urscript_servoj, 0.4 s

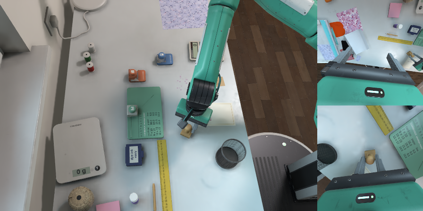R joints 107 37 -123 114 -88 54 -170, 531 -134 793, 8 15 -99, 89 -45 0, 30. L joints 116 42 -101 85 108 -98 42, 638 273 1059, 0 0 -100, 0 -100 0, 110. Torso joints 518. Camera 687 216 1694, -5 -44 -90, -100 6 3
servoj([1.8663, 0.6406, -2.1537, 1.9842, -1.5386, 0.9431, -2.9646]) # right
rq_move(184) # right
servoj([2.0256, 0.7361, -1.7642, 1.4829, 1.8926, -1.7146, 0.7384]) # left
rq_move(0) # left
set_torso([0.518])

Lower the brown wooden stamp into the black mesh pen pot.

servoj([1.8724, 0.6426, -2.1488, 1.9867, -1.5311, 0.9499, -2.9667]) # right
rq_move(222) # right
